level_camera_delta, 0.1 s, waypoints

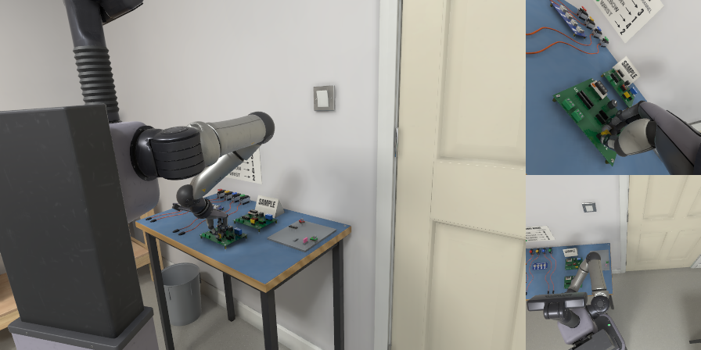R -183 458 1004, 3 100 4, 67 -5 74, 0, tips 12 33 104, 20 45 105, 6 44 104, -8 36 47. Base. Camera 495, -2 25 97, 100 7 0

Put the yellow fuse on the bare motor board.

R500506499498500501501t501512495i499495498m499494497r500500500 B500500500
